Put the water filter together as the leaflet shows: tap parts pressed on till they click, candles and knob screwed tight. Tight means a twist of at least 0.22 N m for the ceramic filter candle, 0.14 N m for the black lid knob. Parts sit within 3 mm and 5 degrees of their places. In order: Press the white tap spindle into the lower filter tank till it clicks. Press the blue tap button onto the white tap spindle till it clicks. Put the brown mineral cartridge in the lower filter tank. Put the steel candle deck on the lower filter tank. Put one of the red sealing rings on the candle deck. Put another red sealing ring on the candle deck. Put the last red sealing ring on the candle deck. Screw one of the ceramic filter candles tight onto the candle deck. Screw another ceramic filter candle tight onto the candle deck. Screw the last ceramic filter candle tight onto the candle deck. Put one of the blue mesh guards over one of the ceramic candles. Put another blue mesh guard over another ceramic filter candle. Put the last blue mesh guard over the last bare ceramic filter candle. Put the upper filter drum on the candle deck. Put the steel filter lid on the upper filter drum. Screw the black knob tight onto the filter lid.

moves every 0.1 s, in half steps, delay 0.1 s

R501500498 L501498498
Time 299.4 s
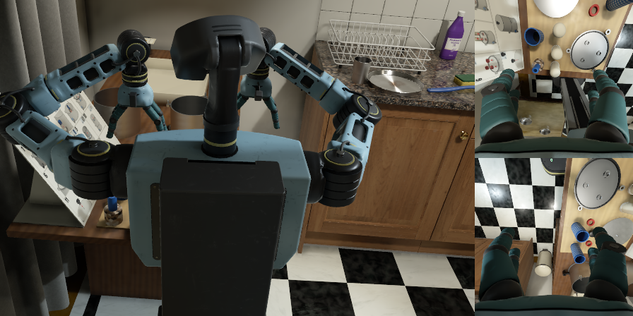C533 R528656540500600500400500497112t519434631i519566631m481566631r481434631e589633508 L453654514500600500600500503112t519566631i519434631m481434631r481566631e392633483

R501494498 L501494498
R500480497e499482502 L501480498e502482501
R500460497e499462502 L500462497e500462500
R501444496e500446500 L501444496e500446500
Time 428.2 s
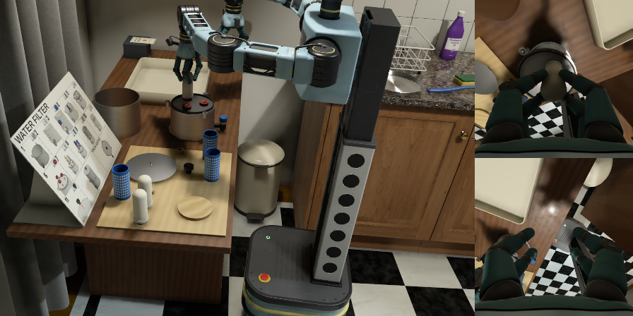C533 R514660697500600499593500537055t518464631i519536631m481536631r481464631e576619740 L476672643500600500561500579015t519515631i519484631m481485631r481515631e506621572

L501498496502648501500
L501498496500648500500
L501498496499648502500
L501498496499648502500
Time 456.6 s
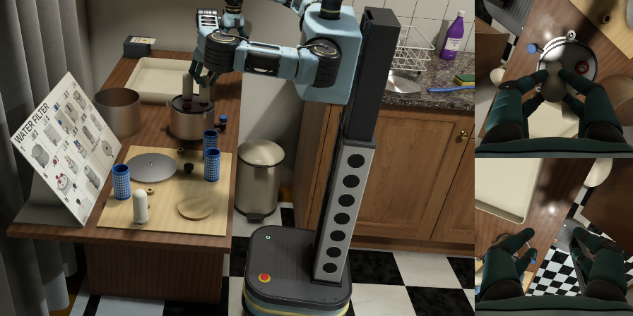C533 R514660697500600499593500537055t518464631i519536631m481536631r481464631e576619740 L491671634500600500409500458013t519513630i519485630m481484631r481515631e504615559

L501502498502656501500
L503502497502656501500
L503502497499656502500
L503502497499658502500
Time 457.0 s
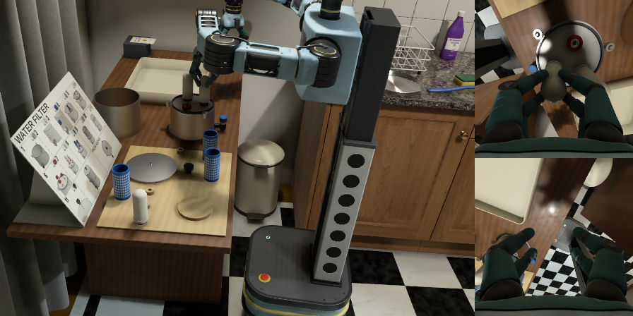C533 R514660697500600499593500537055t518464631i519536631m481536631r481464631e576619740 L491671635500600501410500544012t519513630i519485630m481484631r481515631e504616559

L503502497499658502500
L503502497502656501500t499493497i501513495m501515493r501484493
L503502497502656501500
L503502497502656501500
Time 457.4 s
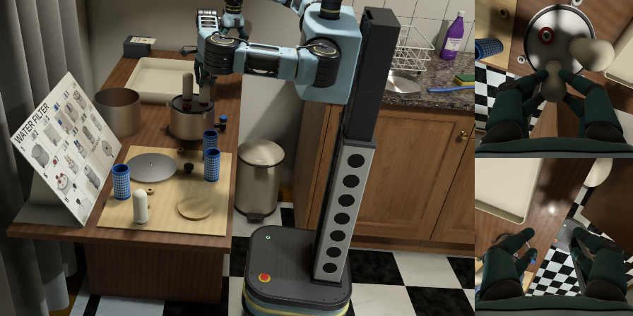C533 R514660697500600499593500537055t518464631i519536631m481536631r481464631e576619740 L491671635500600500477500597013t519513630i519485630m481484630r481515631e504617559

L503500497500658503500
L503500497499658502500
L503500497500656500500
L503500497500656500500i501513495m501515494r501484493
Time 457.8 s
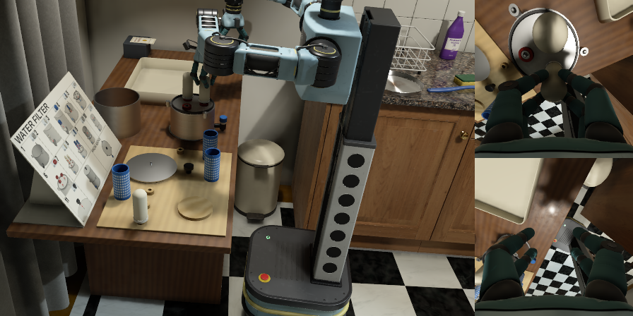C533 R514660697500600499593500537055t518464631i519536631m481536631r481464631e576619740 L491671635500600500562500579013t519513630i519485630m481484630r481515631e504617559

L503500497502654501500
L501500496502656501500
L501500496502656501500
L500500497500656500500i501513495m501515494r501484493
